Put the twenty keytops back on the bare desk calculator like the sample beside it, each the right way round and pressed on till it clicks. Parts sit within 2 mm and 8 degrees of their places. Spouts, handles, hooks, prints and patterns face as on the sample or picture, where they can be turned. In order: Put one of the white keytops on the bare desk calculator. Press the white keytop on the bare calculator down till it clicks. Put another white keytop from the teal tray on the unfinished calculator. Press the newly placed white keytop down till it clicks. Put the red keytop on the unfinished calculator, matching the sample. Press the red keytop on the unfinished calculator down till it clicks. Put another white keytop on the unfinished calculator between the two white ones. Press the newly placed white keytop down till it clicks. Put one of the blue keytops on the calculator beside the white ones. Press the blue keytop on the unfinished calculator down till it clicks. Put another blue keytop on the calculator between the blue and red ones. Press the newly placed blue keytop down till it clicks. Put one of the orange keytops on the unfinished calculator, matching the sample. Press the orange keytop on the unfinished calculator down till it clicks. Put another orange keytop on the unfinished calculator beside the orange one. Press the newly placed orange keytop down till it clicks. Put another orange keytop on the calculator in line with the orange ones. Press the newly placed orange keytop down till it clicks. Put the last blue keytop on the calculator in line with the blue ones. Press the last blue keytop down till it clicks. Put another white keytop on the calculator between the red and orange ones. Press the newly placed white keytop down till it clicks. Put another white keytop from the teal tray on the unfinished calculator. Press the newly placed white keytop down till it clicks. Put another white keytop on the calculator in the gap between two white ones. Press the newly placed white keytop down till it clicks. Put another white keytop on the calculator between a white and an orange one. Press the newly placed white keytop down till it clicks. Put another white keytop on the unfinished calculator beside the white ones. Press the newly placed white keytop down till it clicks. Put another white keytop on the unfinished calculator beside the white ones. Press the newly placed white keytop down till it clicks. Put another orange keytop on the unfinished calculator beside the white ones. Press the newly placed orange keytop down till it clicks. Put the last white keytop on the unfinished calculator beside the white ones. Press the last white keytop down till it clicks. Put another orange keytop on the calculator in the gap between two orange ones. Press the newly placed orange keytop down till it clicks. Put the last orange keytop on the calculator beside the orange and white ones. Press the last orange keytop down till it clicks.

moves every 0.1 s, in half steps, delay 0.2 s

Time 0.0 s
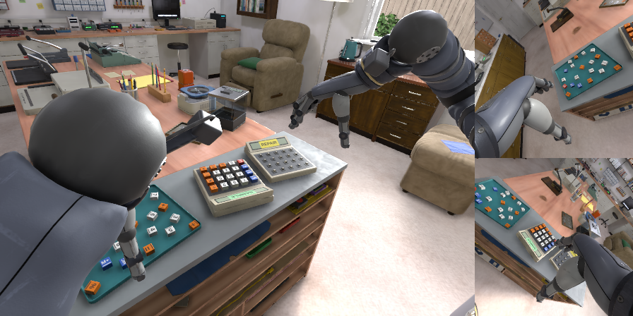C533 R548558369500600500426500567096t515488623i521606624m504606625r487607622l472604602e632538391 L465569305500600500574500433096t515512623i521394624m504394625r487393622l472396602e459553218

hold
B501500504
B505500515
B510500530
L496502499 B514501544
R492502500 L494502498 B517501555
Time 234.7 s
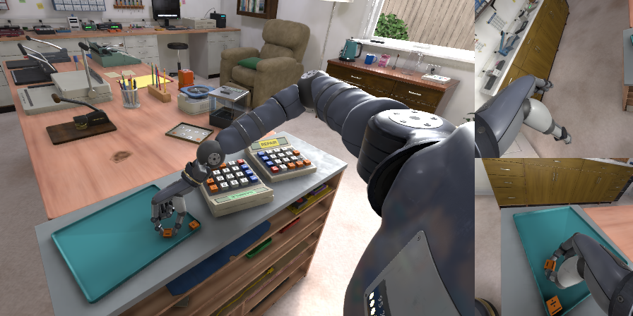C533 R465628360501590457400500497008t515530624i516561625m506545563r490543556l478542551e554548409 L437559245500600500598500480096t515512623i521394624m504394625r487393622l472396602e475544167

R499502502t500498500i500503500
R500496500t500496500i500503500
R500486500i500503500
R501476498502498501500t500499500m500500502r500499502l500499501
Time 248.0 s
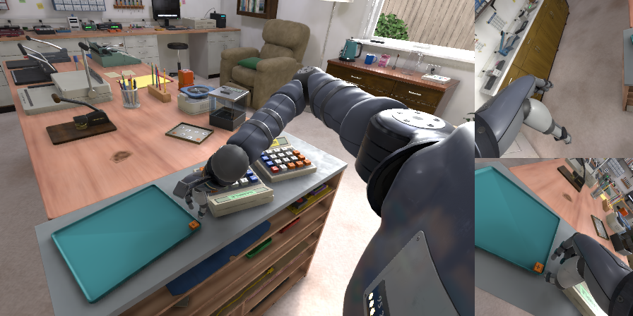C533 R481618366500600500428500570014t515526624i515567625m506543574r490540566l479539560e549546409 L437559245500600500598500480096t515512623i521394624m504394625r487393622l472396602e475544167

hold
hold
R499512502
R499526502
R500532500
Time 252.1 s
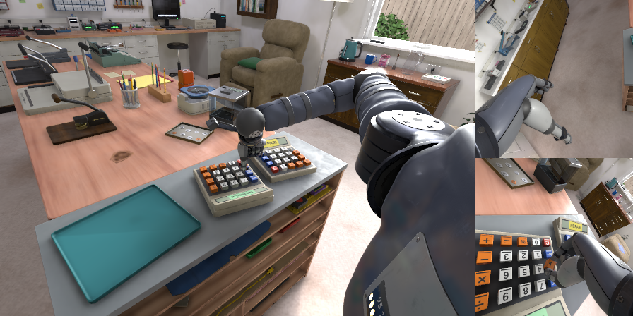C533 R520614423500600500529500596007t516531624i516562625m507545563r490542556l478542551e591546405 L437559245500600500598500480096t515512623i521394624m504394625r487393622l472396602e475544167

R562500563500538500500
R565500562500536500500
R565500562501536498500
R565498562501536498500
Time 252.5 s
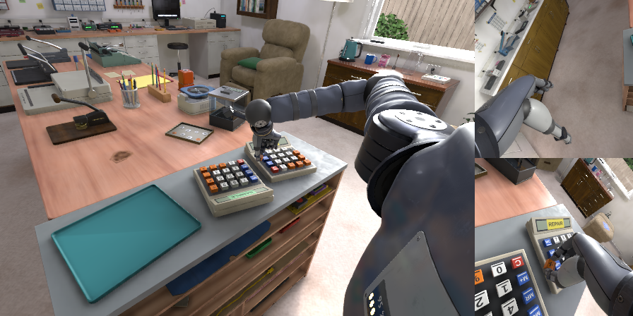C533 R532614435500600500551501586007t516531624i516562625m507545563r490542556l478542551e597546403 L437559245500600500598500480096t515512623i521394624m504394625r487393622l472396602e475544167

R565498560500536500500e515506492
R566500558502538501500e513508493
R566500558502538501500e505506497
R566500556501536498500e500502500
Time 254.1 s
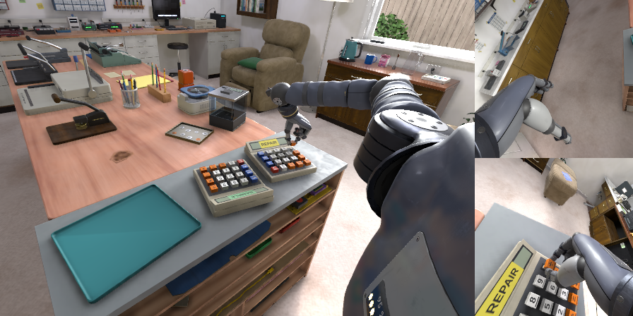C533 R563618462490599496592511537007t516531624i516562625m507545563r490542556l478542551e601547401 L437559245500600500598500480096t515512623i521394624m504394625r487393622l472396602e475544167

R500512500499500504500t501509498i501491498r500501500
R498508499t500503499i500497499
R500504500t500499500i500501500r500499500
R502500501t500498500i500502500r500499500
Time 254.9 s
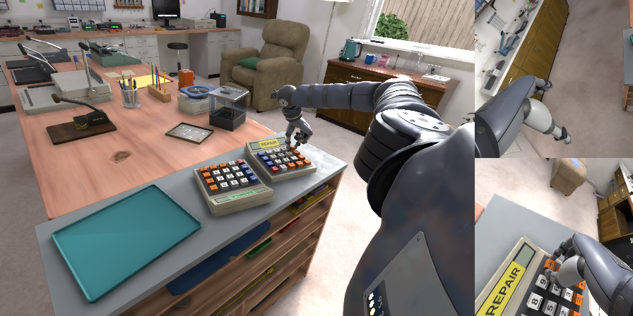C533 R563620462486599494592516537011t515529624i516564625m507545563r490542556l478542551e601548401 L437559245500600500598500480096t515512623i521394624m504394625r487393622l472396602e475544167

R514486502510500476500t500496500i500505500m500499506r500499503l500499503
R523490507509500478500t500487501i500513500m500499504r500499507l501498506
R529492509508500481500m500499506l500499504
R525496508506500487500m500500506
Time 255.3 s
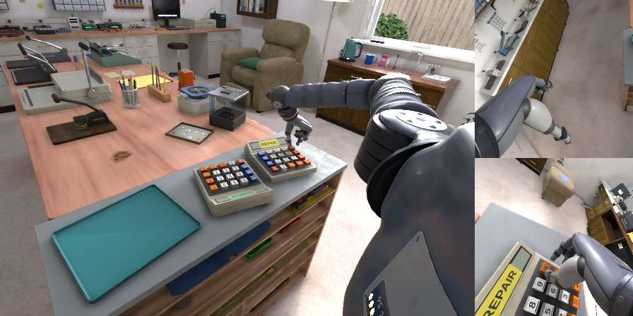C533 R566617463505600502593495537017t515524624i516570625m507544567r490540560l478541554e598546402 L437559245500600500598500480096t515512623i521394624m504394625r487393622l472396602e475544167

R517500507502500492500r500500502l500500502
R508510502m500500503r500500502
R502520501i500501500r500500502
R500528500r500500502l501500501e491506503
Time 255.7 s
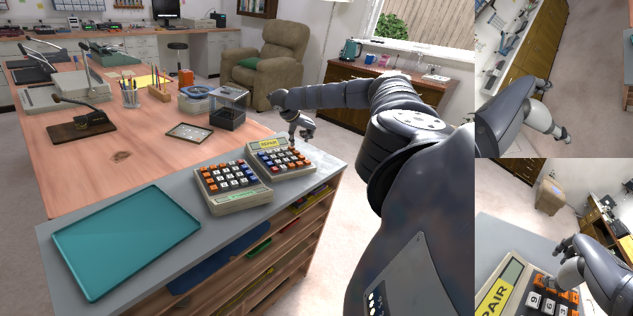C533 R570617465511599504592488537030t515516625i515578625m507544573r490540564l478540558e598545402 L437559245500600500598500480096t515512623i521394624m504394625r487393622l472396602e475544167

R502538501m500500501e488508505
R503542503t500497500l500500501
Rt499496501l500499501
R506524506t499494501
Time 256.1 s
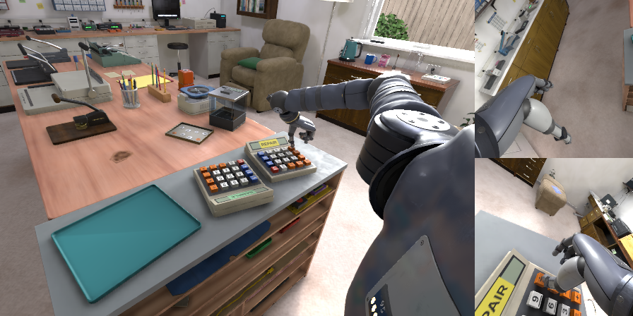C533 R569618464509599505592490537026t516520623i515578625m507544574r490540566l479540559e597546402 L437560243500600501598500480096t515512623i521394624m504394625r487393622l472396602e475544167

R506508506497500495500t499499502i499496500
R507492504494500506500t500507501i500489500
R506478502493500517500t501500501i500499500
R499466491494500513500t500495500i500506500
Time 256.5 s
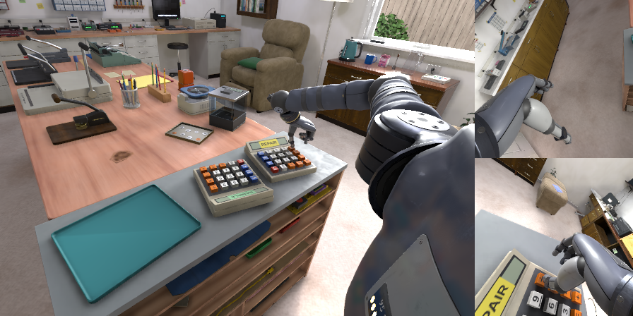C533 R570618465508600503592492537028t514517624i515576625m507544574r490540566l478539559e600546401 L437560245500600500598500480096t515512623i521394624m504394625r487393622l472396602e475544167

R491460481t500485500i500515500
R479446466500498500500t500483500i500516500
R470430453i500512500
R468424446500498500500e515486492
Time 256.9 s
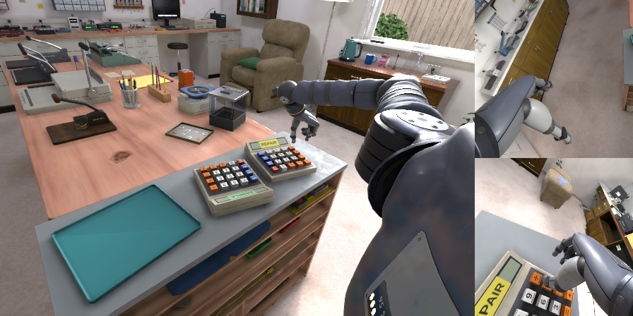C533 R569611462500600500593500538036t515512624i515583626m507544574r490540566l478539559e604546399 L437559245500600500598500480096t515512623i521394624m504394625r487393622l472396602e475544167

R469428444500496500500e508470494 Le499498497
R467436444e501462498
R465444443498496499500e498466499
R465452443e494462500
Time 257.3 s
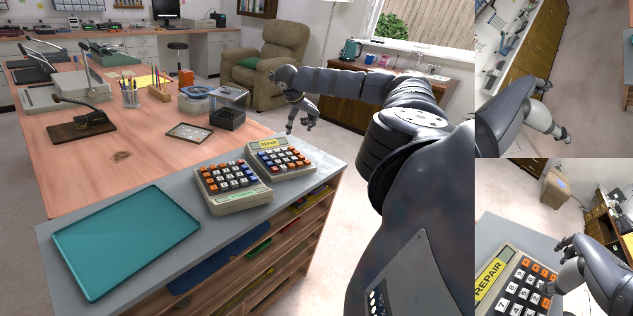C533 R562595450500600500592500540051t515502624i515592625m507544574r490540566l478539559e607541397 L437559245500600500598500480096t515512623i521394624m504394625r487393622l472396602e475543167

R467460444500498500500e494464500
R467466444500498500500e489462501
R468474448498496499500e489458501
R476484461e489468501
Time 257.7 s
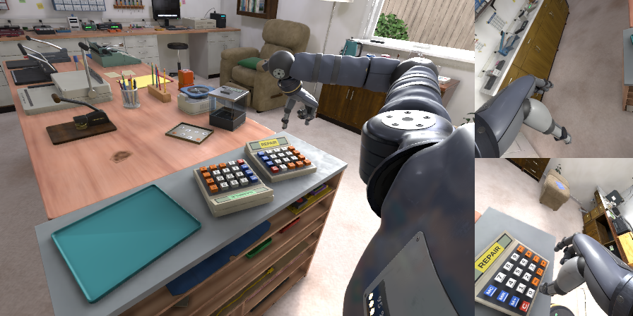C533 R554584437500600501591500542051t515502624i515592625m507544574r490540566l478539559e605533398 L437559245500600500598500480096t515512623i521394624m504394625r487393622l472396602e475544167

R486492477e494482500
R495498490e498492499
R499500497
hold
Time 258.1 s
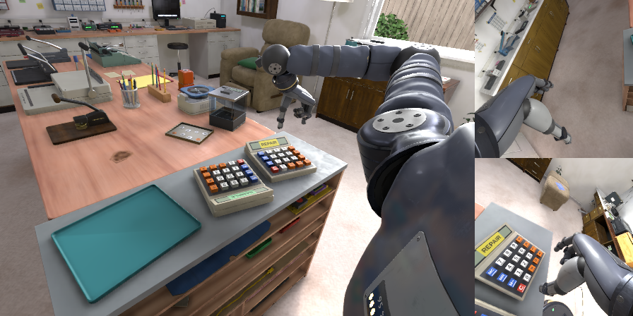C533 R550582431500600500590500543051t515502624i515592625m507544574r490540566l478539559e603528398 L437559245500600500598500480096t515512623i521394624m504394625r487393622l472396602e475544167

hold
hold
hold
hold
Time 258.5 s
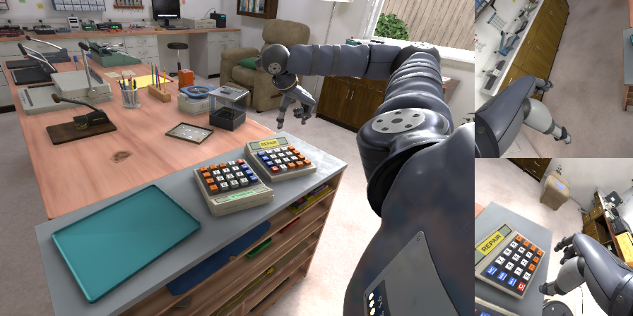C533 R550582431500600500590500543051t515502624i515592625m507544574r490540566l478539559e603528398 L437559245500600500598500480096t515512623i521394624m504394625r487393622l472396602e475544167

hold
hold
hold
hold
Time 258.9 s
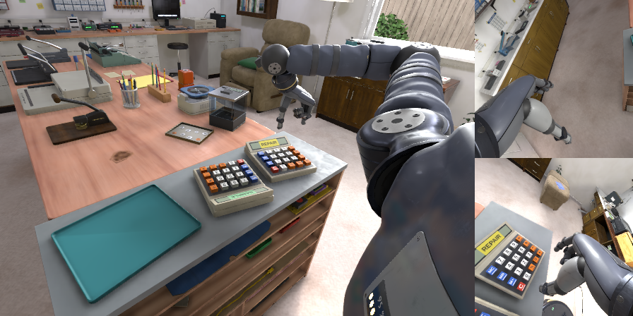C533 R550582431500600500590500543051t515502624i515592625m507544574r490540566l478539559e603528398 L437559245500600500598500480096t515512623i521394624m504394625r487393622l472396602e475544167

done
